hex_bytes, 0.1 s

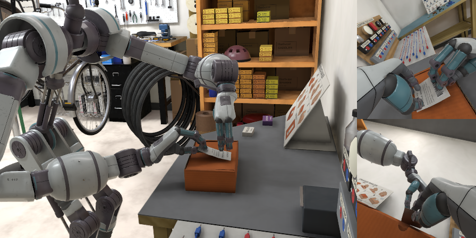R 45 479 1101, 93 36 9, 36 -93 -4, 0, tips 22 50 153, 31 66 155, 6 68 154. L 123 468 1096, 0 100 -1, 2 1 100, 20, tips 21 -37 154, 30 -78 155, 6 -78 154. Base. Camera 591, -2 32 95, 100 6 0

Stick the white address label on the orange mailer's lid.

800800800800800800FED80080080080080080080080080081C7DD852800800800D3F800800800800800800800800800800800800
